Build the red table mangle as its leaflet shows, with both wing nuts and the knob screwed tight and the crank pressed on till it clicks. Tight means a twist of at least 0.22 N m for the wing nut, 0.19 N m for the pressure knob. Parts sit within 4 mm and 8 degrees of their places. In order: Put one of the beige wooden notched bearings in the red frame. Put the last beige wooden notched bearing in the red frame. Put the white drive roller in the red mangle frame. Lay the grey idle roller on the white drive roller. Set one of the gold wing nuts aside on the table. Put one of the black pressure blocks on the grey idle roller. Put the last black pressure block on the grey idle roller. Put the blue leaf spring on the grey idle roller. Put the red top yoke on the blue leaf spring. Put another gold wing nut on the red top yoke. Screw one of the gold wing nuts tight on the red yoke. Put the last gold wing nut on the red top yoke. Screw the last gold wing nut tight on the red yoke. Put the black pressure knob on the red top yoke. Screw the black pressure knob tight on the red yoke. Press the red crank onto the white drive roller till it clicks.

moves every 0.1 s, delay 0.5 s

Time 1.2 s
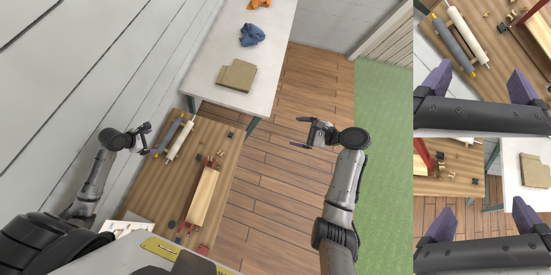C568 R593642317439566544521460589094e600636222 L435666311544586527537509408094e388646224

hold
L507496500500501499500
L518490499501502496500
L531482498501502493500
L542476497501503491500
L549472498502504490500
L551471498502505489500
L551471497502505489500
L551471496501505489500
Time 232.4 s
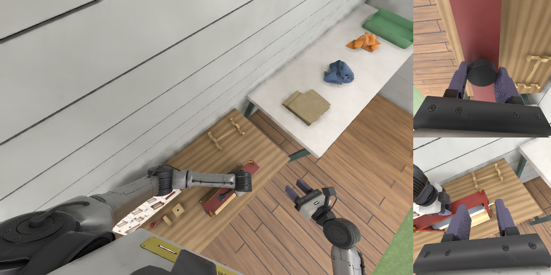C568 R586653263463553576590500544044e594634147 L535700264499600499455501590045e455650266

L505499508
L484499499
L472500491e472505501
L479501487
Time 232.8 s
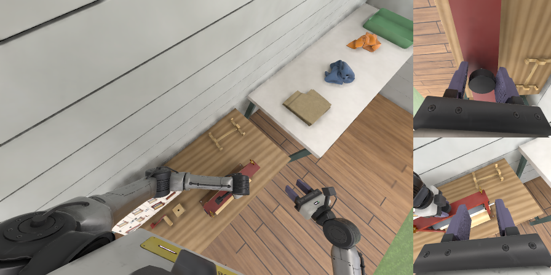C568 R585653263462552576590500544044e594634147 L535700263498600500455500589046e453651264

L496501490
L518500500
L529500509
L523500512
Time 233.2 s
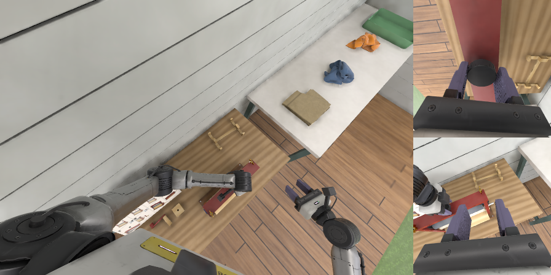C568 R586653263463553576590500544044e594634147 L535700264499600499455501590045e455650265

L505499508
L484499499
L472500490
L479500487
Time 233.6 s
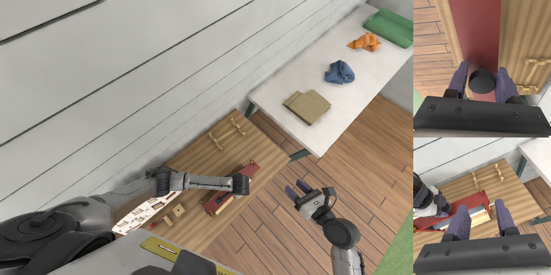C568 R585653263462552576590500544044e594634147 L535700263498600500455500589046e453651264

L496501490
L518500500
L528500509
L522500511
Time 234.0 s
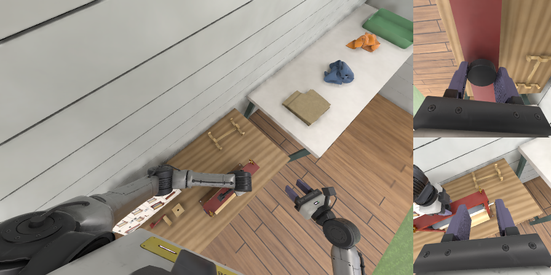C568 R586653263463553576590500544044e594634147 L535700264499600499455501589045e455650266

L506500508
L485499499
L472500491
L479500487
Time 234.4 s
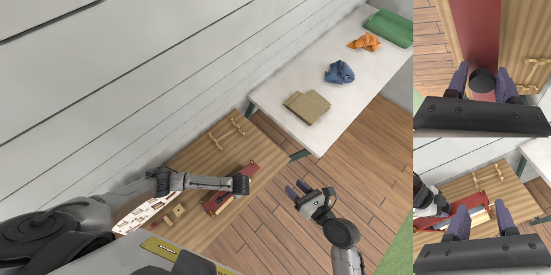C568 R585653263462552576590500544044e594634147 L535700263498600500455500589046e453651264

L496500490
L518500500
L529500508
L524500506499501499500
